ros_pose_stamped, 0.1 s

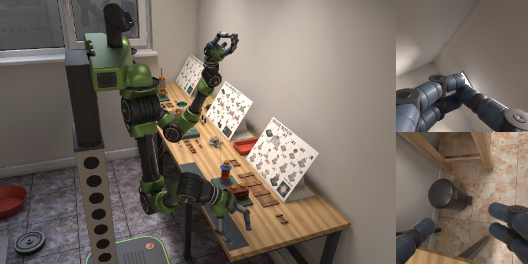R 309 -648 276, 37 -44 -82, -93 -21 -30, 55, tips 0 -37 146, 12 36 147, -12 36 147. L 454 -186 807, 30 -69 66, -60 40 70, 0, tips 0 2 144, 12 -6 146, -12 -6 145. Base. Camera -110 -1357 1074, 31 83 -47, 94 -34 3
right_pose: {position: {x: 0.3094, y: -0.6480, z: 0.2760}, orientation: {x: 0.719, y: -0.626, z: 0.297, w: 0.047}}
right_gripper: {position: 0.0551}
right_thumb: {thumb_x: 0.0000, thumb_y: -0.0367, thumb_z: 0.1457}
right_index: {index_x: 0.0115, index_y: 0.0355, index_z: 0.1470}
right_middle: {middle_x: -0.0115, middle_y: 0.0355, middle_z: 0.1467}
left_pose: {position: {x: 0.4536, y: -0.1857, z: 0.8070}, orientation: {x: 0.415, y: 0.002, z: 0.357, w: 0.837}}
left_gripper: {position: 0.0000}
left_thumb: {thumb_x: 0.0000, thumb_y: 0.0022, thumb_z: 0.1438}
left_index: {index_x: 0.0115, index_y: -0.0056, index_z: 0.1463}
left_middle: {middle_x: -0.0115, middle_y: -0.0057, middle_z: 0.1454}
base: {forward: 0.0000, left: 0.0000, turn_left: 0.000}

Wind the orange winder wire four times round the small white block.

right_pose: {position: {x: 0.3093, y: -0.6482, z: 0.2759}, orientation: {x: 0.719, y: -0.626, z: 0.297, w: 0.046}}
right_gripper: {position: 0.0550}
right_thumb: {thumb_x: 0.0000, thumb_y: -0.0371, thumb_z: 0.1460}
right_index: {index_x: 0.0115, index_y: 0.0352, index_z: 0.1469}
right_middle: {middle_x: -0.0115, middle_y: 0.0354, middle_z: 0.1467}
left_pose: {position: {x: 0.4550, y: -0.1803, z: 0.8319}, orientation: {x: 0.423, y: 0.001, z: 0.356, w: 0.834}}
left_thumb: {thumb_x: 0.0000, thumb_y: 0.0018, thumb_z: 0.1437}
left_index: {index_x: 0.0115, index_y: -0.0051, index_z: 0.1459}
left_middle: {middle_x: -0.0115, middle_y: -0.0051, middle_z: 0.1455}
